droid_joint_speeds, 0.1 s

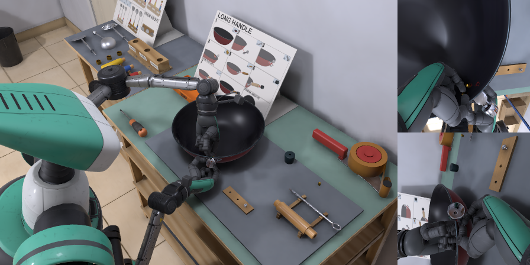R joints 20 4 -45 125 -13 -51 137, 499 130 81, 44 90 8, 76 -32 -57, 0, tips 18 36 107, 19 55 108, 7 45 62, -11 43 56, -22 42 51. L joints 100 56 -78 96 116 -89 94, 500 130 84, -51 -78 -37, -27 -27 93, 1, tips 19 -34 107, 19 -54 108, 7 -45 63, -10 -43 56, -22 -42 51. Torso joints 110. Base. Camera 298 -659 952, 17 71 -68, 95 -30 -8

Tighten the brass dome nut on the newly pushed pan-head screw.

[0.00, -0.01, -0.01, 0.01, -0.01, -0.01, 0.00, 1.00, 0.000, 0.000, 0.000, 0.000, 0.000, 0.000, 0.000, 0.000, 0.000, 0.000, 0.000, 0.000, 0.000, 0.000, 0.000, 0.29, -0.60, -0.36, -0.77, 0.42, -0.95, 1.29, 0.94, 0.002, 0.018, 0.000, 0.004, -0.012, 0.001, 0.000, 0.000, 0.000, 0.000, 0.000, 0.000, 0.000, 0.000, 0.000, -0.002, 0.000, 0.000, 0.00]
